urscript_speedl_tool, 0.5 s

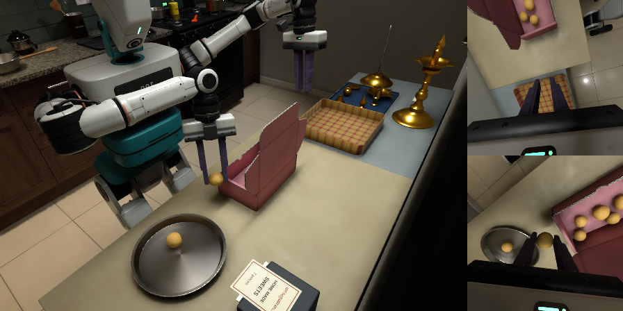R -74 514 582, 5 96 -26, 98 0 19, 40. L 207 396 873, 6 99 -14, -65 15 74, 23. Camera 613, -3 60 80, 100 5 0

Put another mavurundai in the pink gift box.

speedl(in_tool([0.112, 0.129, -0.030, -0.18, 0.00, -0.68]), a=5) # right
rq_move(180) # right
speedl(in_tool([0.000, 0.000, 0.000, 0.00, 0.00, 0.00]), a=5) # left
rq_move(209) # left
